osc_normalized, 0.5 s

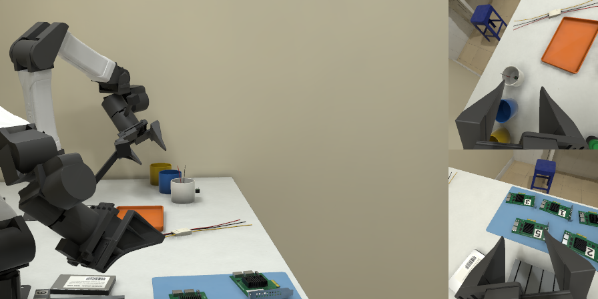R 290 -330 123, 74 23 -63, 44 -88 20, 75. L 324 348 118, 50 -45 -74, -86 -26 -43, 68. Camera 261 -1464 478, 13 97 -19, 99 -13 1

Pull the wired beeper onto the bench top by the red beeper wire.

[0.000, 0.000, 0.000, 0.000, 0.000, 0.000, -1.00, 0.025, -0.058, -0.030, 0.452, -0.073, -0.305, -0.54]
